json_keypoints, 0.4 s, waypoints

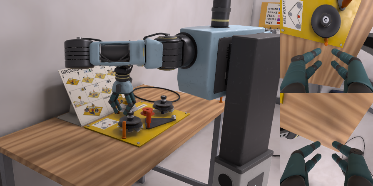R 425 -550 143, 0 1 -100, 66 -75 -1, 28, tips 19 -22 131, 19 22 131, -19 22 131, -19 -21 131. L 375 185 152, 0 0 -100, -87 -48 0, 24, tips 18 20 131, 19 -20 131, -19 -20 131, -19 20 131. Base. Camera -589 897 608, 73 -61 -30, -64 -77 2
{"right": {"points": [425.0, -551.0, 262.7, 408.8, -532.0, 142.9, 440.4, -567.8, 142.5], "thumb": [18.6, -21.9, 131.1], "index": [18.6, 22.0, 130.9], "middle": [-18.6, 22.1, 130.9], "ring": [-18.6, -21.5, 130.8]}, "left": {"points": [375.0, 185.0, 271.9, 355.7, 173.8, 151.9, 394.5, 195.3, 151.9], "thumb": [18.1, 20.3, 130.7], "index": [18.6, -20.2, 131.2], "middle": [-18.6, -20.2, 130.8], "ring": [-18.6, 20.2, 130.9]}, "base": [0.0, 0.0, 0.000]}

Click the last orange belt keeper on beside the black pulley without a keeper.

{"right": {"points": [419.1, -635.5, 235.2, 403.4, -617.3, 115.2, 435.1, -653.5, 115.2], "thumb": [18.6, -22.2, 131.3], "index": [18.6, 21.7, 131.2], "middle": [-18.6, 22.5, 131.0], "ring": [-18.6, -22.5, 131.0]}, "left": {"points": [374.7, 184.5, 286.4, 354.7, 173.5, 166.5, 393.7, 195.1, 166.3], "index": [18.6, -20.4, 131.2], "middle": [-18.6, -20.4, 130.7], "ring": [-18.6, 20.3, 130.9]}, "base": [0.1, 0.1, 0.000]}
